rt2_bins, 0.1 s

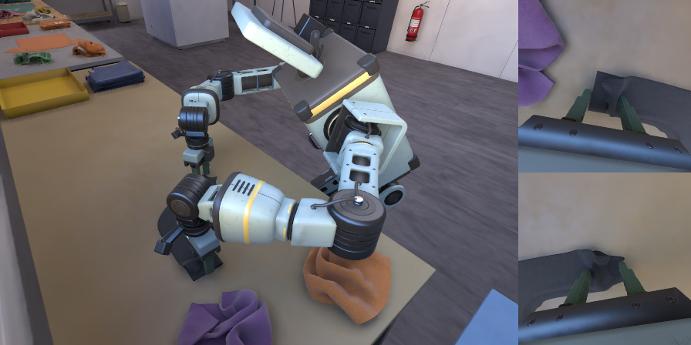R 512 94 23, 1 0 -100, -46 -89 -1, 50. L 518 425 25, -1 0 -100, 47 -88 0, 50. Base. Camera 461 872 626, -14 -78 -61, -98 17 0

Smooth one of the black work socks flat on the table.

0 128 128 134 128 128 128 129 127 128 133 128 128 128 130 128 128 128
